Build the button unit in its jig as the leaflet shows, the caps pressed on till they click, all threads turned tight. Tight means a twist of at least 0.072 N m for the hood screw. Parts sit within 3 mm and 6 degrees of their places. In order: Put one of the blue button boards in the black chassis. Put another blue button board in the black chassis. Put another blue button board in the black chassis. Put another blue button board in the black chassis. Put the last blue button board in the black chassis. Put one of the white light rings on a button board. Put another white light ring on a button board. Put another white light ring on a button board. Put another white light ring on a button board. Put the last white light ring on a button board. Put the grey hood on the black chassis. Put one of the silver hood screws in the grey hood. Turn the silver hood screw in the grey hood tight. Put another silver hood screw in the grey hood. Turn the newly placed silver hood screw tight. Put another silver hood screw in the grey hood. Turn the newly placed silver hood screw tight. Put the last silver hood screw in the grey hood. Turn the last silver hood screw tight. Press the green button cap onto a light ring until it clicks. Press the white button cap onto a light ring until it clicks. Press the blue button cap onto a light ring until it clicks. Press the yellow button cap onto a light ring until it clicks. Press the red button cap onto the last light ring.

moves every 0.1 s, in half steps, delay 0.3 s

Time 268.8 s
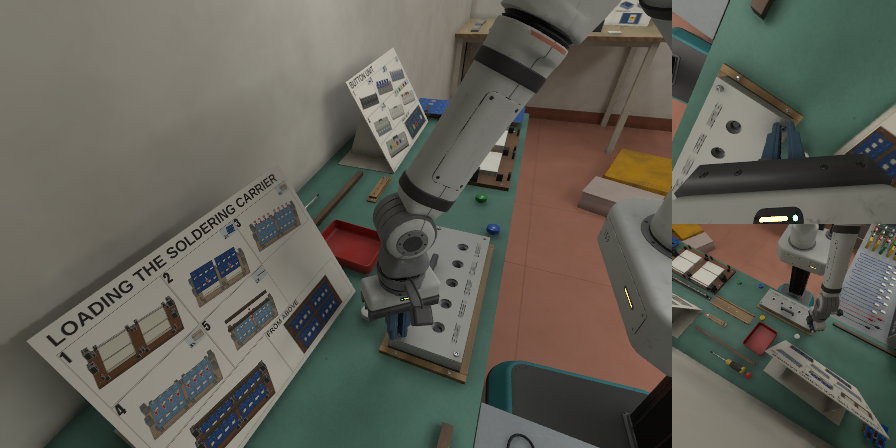C538 R517634343500600500401500486008e569498350

R502500499500608500500
R502500499500608500500
R502500499500610500500
R502500499500610500500
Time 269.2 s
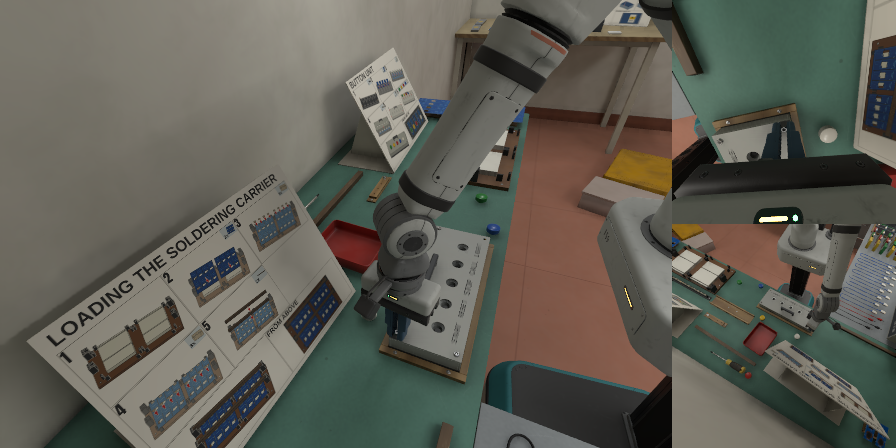C538 R517634343500600500423500564008e569498350

R502500499500610500500
R502500499500610500500
R502500499500610500500
R502500499500610500500
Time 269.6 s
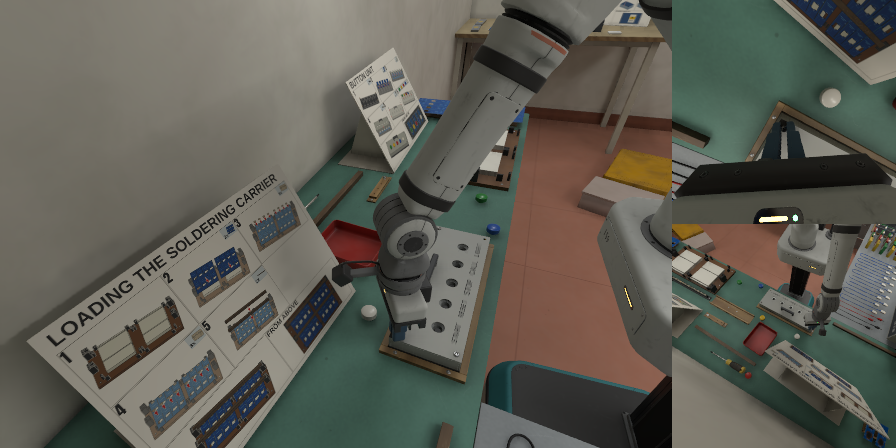C538 R517634343500600500496500600008e569498350

R502500499498610501500
R502500499498608501500
R502500499500608500500
R502500499500610500500
